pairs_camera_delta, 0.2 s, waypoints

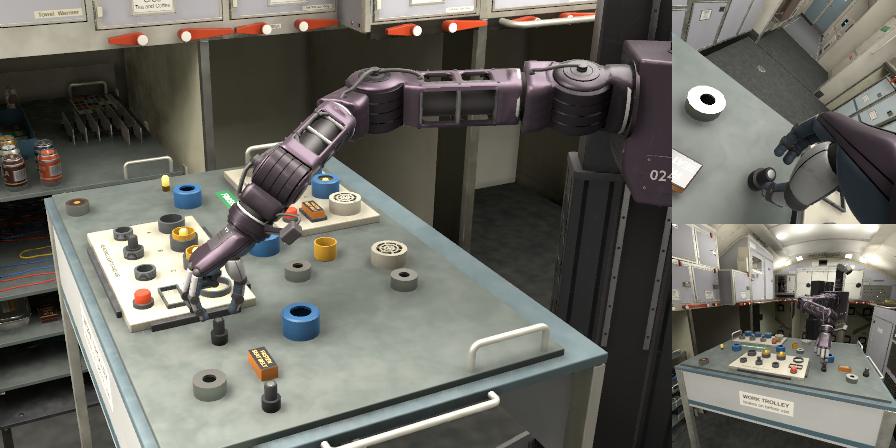R -162 116 1141, 0 91 41, -95 12 -28, 29, tips 13 19 104, 20 60 105, 5 60 105, -8 34 56, -18 33 51. Base. Camera 1438, 0 -91 -41

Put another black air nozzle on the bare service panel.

position x=+1 y=+18 z=+8 rotation rx=+0.1 ry=+0.0 rz=+0.0 grip=-10 thumb thumb_x=+0 thumb_y=+5 thumb_z=+0 index index_x=+0 index_y=-4 index_z=+0 middle middle_x=+0 middle_y=-5 middle_z=+0 ring ring_x=+0 ring_y=+0 ring_z=+0 little little_x=+0 little_y=+0 little_z=+0 | base forward=+0 left=+0 turn_left=+0.0
